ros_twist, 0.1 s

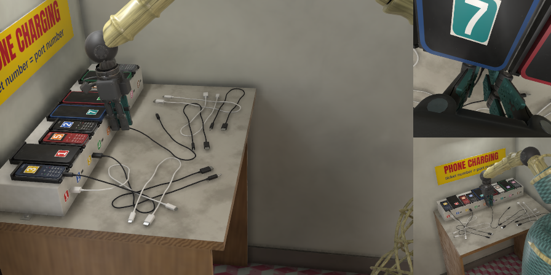R 898 -416 56, -10 2 -99, -32 -95 1, 17. Base. Camera 825 929 802, -11 -85 -52, -99 15 -4

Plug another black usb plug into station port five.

twist: {linear: {x: 0.000, y: 0.000, z: 0.000}, angular: {x: 0.00, y: 0.00, z: 0.00}}
gripper: {position: 0.030}
cmd_vel: {linear: {x: 0.000, y: 0.000}, angular: {z: 0.00}}
